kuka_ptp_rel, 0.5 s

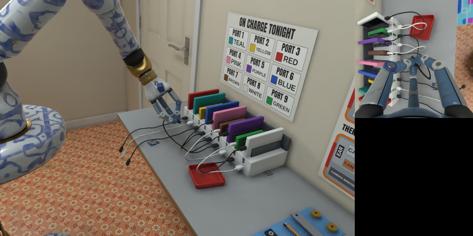R joints 29 43 43 116 -97 56 -65, 569 -87 940, 40 -50 -77, -67 41 -62, 4, tips 0 -5 145, 11 4 146, -12 5 146. Torso joints 577. Base. Camera 198 -784 1367, 42 77 -47, 89 -46 4

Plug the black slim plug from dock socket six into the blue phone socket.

PTP_REL {A1 -6.76, A2 2.13, A3 -4.90, A4 1.65, A5 -13.93, A6 3.40, A7 -3.83}
GRIP(0.0)
SET_index({index_x -1.0, index_y 0.0, index_z -0.3})
